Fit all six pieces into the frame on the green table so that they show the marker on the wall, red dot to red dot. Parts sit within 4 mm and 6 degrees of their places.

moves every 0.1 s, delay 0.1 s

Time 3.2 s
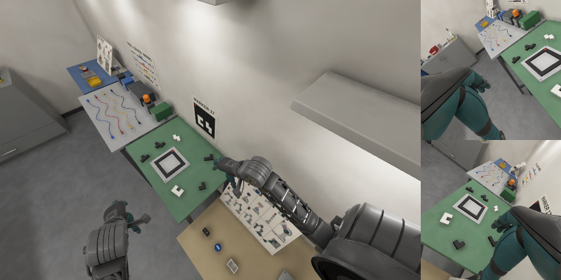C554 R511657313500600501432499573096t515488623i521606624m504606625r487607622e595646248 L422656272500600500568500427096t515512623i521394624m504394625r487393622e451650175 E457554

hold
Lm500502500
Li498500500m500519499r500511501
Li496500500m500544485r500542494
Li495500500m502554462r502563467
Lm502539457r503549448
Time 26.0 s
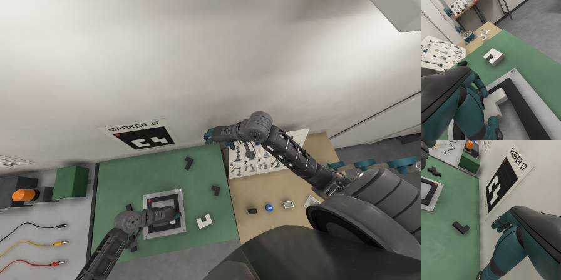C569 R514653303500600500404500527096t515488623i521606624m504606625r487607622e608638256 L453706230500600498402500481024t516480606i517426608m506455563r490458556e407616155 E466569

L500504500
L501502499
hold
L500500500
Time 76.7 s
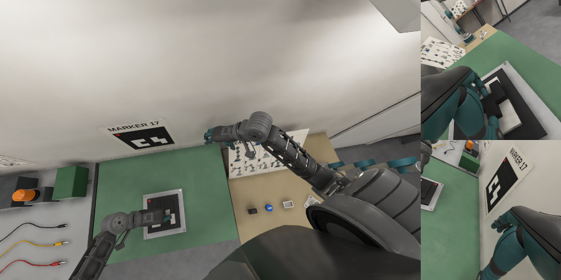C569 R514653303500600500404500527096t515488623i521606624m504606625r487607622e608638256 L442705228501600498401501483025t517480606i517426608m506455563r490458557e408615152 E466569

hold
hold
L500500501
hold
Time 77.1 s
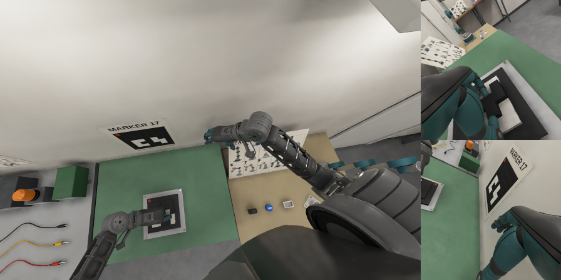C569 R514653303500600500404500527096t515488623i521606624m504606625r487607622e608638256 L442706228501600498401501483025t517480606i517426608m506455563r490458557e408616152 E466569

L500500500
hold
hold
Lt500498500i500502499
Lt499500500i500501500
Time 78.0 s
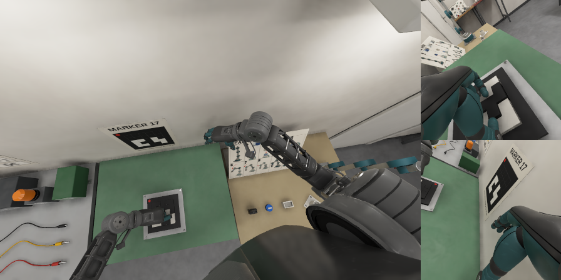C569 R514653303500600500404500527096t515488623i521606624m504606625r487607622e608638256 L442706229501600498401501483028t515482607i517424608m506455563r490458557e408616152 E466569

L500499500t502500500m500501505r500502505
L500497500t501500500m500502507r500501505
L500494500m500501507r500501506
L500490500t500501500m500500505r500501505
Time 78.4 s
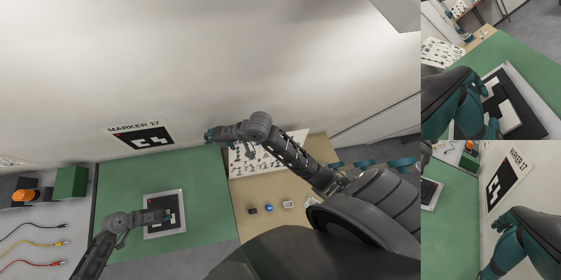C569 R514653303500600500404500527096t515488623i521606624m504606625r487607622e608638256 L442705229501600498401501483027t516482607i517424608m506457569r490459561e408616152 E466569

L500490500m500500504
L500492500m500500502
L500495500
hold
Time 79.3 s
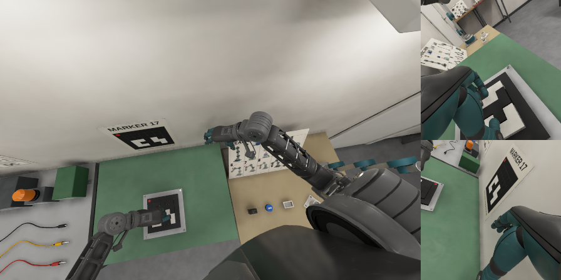C569 R514653303500600500404500527096t515488623i521606624m504606625r487607622e608638256 L442700229501600498401501483031t516485609i516421612m506457574r490460566e406613151 E466569

L509465513501499501500t499511509
L510459515t501507503i501497500
L509460514501500501500t501503501
L507470510i500498500
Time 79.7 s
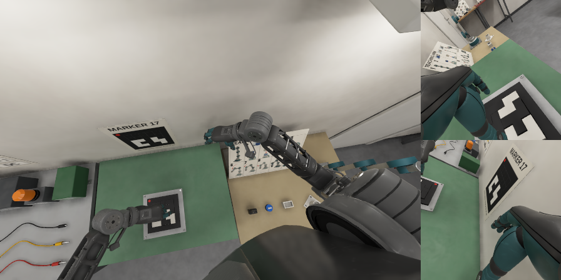C569 R514653303500600500404500527096t515488623i521606624m504606625r487607622e608638256 L446686234500600499402500482054t515501624i515406625m506457574r490460566e404610152 E466569

L505482506
L503492503
hold
L500500500
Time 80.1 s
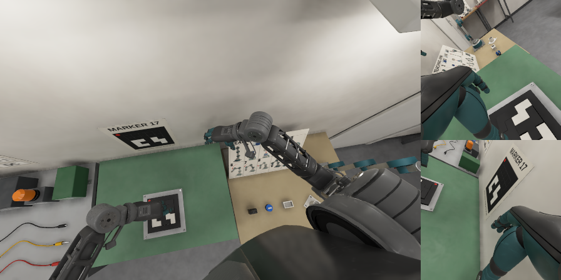C569 R514653303500600500404500527096t515488623i521606624m504606625r487607622e608638256 L448677237500600500402500482057t515502625i515404625m506457574r490460566e403609153 E466569

hold
hold
hold
hold
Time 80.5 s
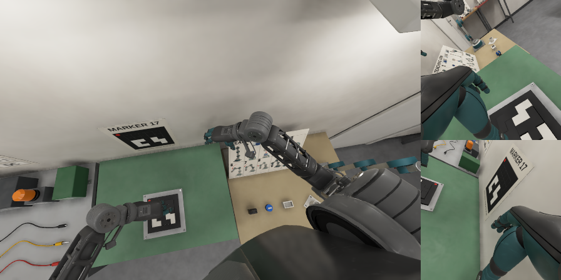C569 R514653303500600500404500527096t515488623i521606624m504606625r487607622e608638256 L448677237500600500402500482057t515502625i515404625m506457574r490460566e403609153 E466569

hold
hold
hold
hold
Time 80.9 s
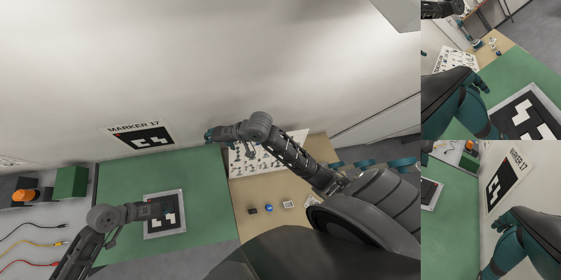C569 R514653303500600500404500527096t515488623i521606624m504606625r487607622e608638256 L448677237500600500402500482057t515502625i515404625m506457574r490460566e403609153 E466569

done
